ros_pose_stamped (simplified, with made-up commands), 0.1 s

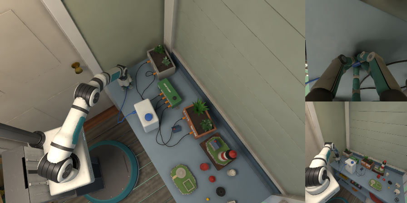R 462 512 18, 0 0 -100, 93 -37 0, 19, tips 0 -10 146, 17 -6 147, 13 18 146, -12 17 147, -18 -7 145. Base. Camera 507 -165 1474, 7 32 -95, 95 -32 -4
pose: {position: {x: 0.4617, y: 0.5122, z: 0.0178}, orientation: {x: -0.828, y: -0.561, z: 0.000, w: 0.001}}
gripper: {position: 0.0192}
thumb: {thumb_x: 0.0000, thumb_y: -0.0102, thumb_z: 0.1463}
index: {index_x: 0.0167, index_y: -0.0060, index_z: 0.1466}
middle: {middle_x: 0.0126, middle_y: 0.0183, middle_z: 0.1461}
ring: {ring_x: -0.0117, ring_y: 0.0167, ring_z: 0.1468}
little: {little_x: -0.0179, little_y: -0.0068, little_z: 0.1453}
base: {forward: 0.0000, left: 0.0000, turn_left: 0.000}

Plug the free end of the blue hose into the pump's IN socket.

pose: {position: {x: 0.4613, y: 0.5120, z: 0.0149}, orientation: {x: -0.829, y: -0.559, z: -0.001, w: 0.003}}
gripper: {position: 0.0179}
thumb: {thumb_x: 0.0000, thumb_y: -0.0112, thumb_z: 0.1463}
index: {index_x: 0.0177, index_y: -0.0060, index_z: 0.1466}
middle: {middle_x: 0.0126, middle_y: 0.0193, middle_z: 0.1461}
ring: {ring_x: -0.0127, ring_y: 0.0167, ring_z: 0.1469}
little: {little_x: -0.0190, little_y: -0.0068, little_z: 0.1453}
base: {forward: 0.0000, left: -0.0002, turn_left: 0.000}
